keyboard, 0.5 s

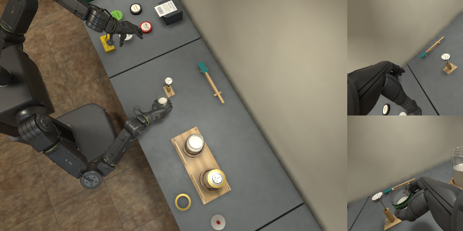R -51 1071 391, 14 46 88, 99 -6 -13, 42, tips 13 13 104, 17 68 105, 3 68 105, -11 66 102, -23 64 92. L -187 899 614, 0 100 0, -89 0 -45, 81, tips 13 10 103, 18 -89 104, 3 -90 105, -11 -90 102, -24 -88 86. Base. Camera 2009, 0 96 28, 100 0 0

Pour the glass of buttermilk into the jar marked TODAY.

R> d61 r63 s80 k8 e6 l3 x15
